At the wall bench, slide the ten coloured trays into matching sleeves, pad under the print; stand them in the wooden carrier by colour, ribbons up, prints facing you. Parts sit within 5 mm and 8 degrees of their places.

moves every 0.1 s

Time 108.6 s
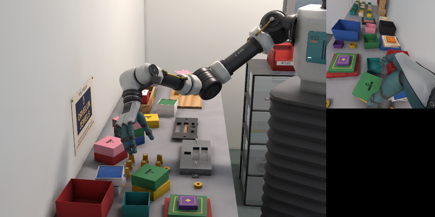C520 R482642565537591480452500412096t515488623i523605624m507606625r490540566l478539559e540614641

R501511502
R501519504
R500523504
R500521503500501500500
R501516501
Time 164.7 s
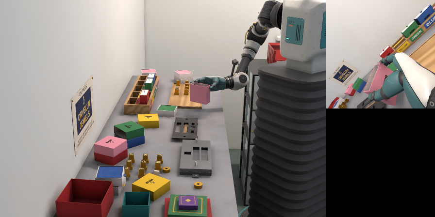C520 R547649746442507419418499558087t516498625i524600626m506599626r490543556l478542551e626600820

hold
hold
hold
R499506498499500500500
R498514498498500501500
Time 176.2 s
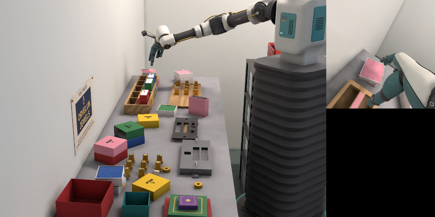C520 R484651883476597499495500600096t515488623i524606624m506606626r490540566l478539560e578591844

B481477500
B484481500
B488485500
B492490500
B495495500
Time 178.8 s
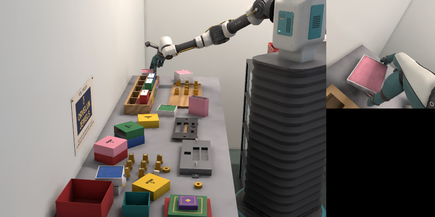C520 R486669893476597496486500599096t515488623i524606624m506606626r490540566l478539560e579605849

Rt500510501i500495501m500494499
Rt500511501i500488501m500488499
Rt500510502i500488501
Rt500505501i500496500
Rt500507501i500501500m500500501
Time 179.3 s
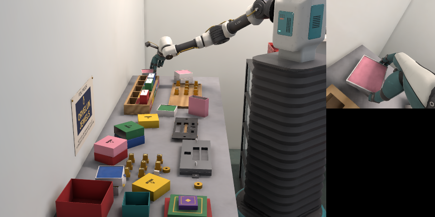C520 R486669893476597497486500599084t515497624i524596625m506596625r490540566l478539560e579605849

Rt500513501i499499501m500498501r500500498l501500498
Rt500517500i499494501m500494500r500500497
Ri499491502m500491500l501501497
Rt501514500r500500497
Ri500491501m500491500r500500497l501500497
Rt501514501r500500497l500500498
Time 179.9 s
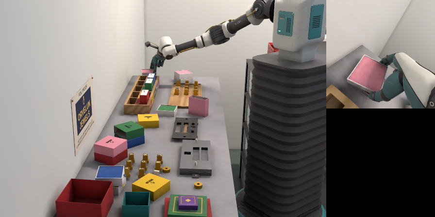C520 R486669893476597497486500599080t515501624i524596626m506596625r490540562l479540556e579605849

Ri500492501r500500497l500500498
Ri499493501r500501497l500500498
hold
Rm500493500r500501497l500501498
hold
R504496499
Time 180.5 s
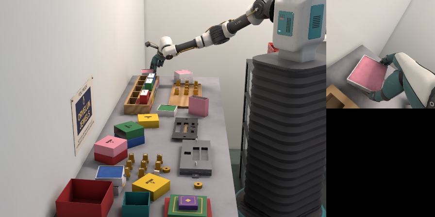C520 R486669893476597497486500599080t515501624i523596626m506595625r490541557l478540552e579605849

Ri500493501r500501499l500501499
hold
hold
R502489500r499501499
R502480502500501500500
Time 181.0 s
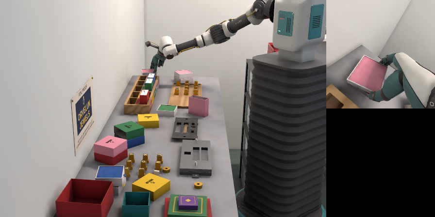C520 R486668894476597497486500599080t515501624i524596626m506595625r490542556l478541551e580604851

R499473507501502500500
R497472510501502500500
R493465509501499499500
R490458503501494497500
R486457488502484493500
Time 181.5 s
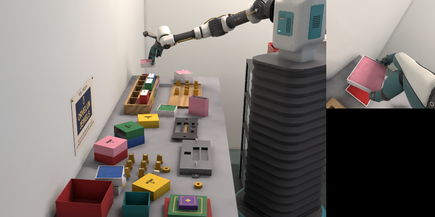C520 R483652898478597498485499599080t515501624i524596626m506595625r489543556l478542551e578594854

R484463472503474490500
R486472461503468489500
R489480457504467489500
R492487456504467490500
R494491455505467491500
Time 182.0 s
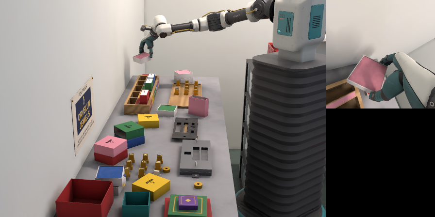C520 R476640880498600498437501577080t515501624i524596626m506595625r489543556l478542551e575588855

R496493455506467492500
R498494455506466492500
R500495455506466493500
R502495455506467494500
R504496455507467495500
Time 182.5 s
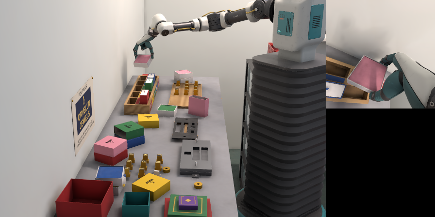C520 R474638857509599512404506528080t515501624i524596626m506595625r489543556l478542551e575589855

R504497455507466496500
R506498456507466497500
R507497455507466498500
R508497456507467499500
R509497456507467500500
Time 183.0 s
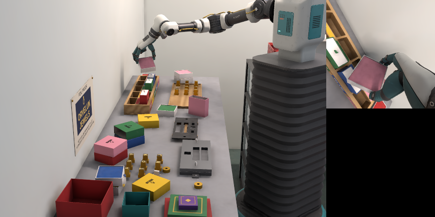C520 R477637835501596530405511469080t515501624i524596626m506595625r489543556l478542551e575592854

R511497456507466502500
R513497455508466502500
R515497456507466503500
R516497456507466504500
R517497456506466505500
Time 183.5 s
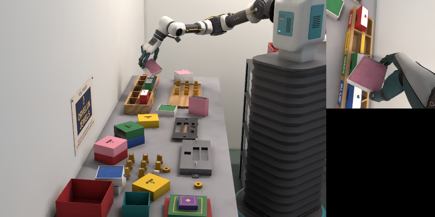C520 R482636812476590536439515422080t515501624i524596626m506595625r489543556l478542551e576594853

R519497455506467506500
R521496456505467507500
R523496456505467508500
R525496456504467509500
R527496455503467509500
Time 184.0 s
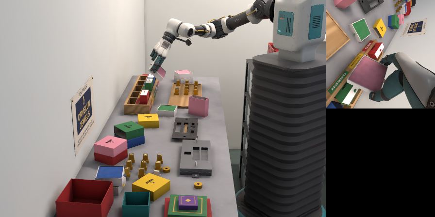C520 R492635789446582521491519402080t515501624i524596626m506595625r489543556l478542551e578599852

R529495456502467510500
R531495456501467511500
R536496456500467512500
R539496456499468512500
R543496457497468512500
